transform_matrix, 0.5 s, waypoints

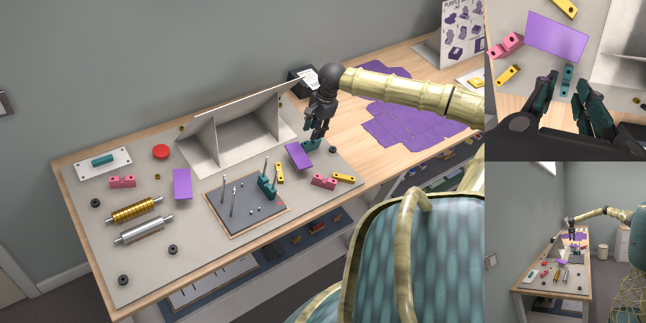R 618 -621 130, -1 0 -100, 96 -27 -1, 36. Base. Camera 130 248 1097, 43 -46 -78, -65 -76 10
matrix: 0.267 0.964 -0.008 0.618 0.964 -0.267 0.005 -0.621 0.003 -0.009 -1.000 0.130; gripper: 0.036
base: 0.000 0.000 0.000

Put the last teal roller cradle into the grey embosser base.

matrix: 0.175 0.985 -0.002 0.620 0.985 -0.175 0.000 -0.632 -0.001 -0.001 -1.000 0.098
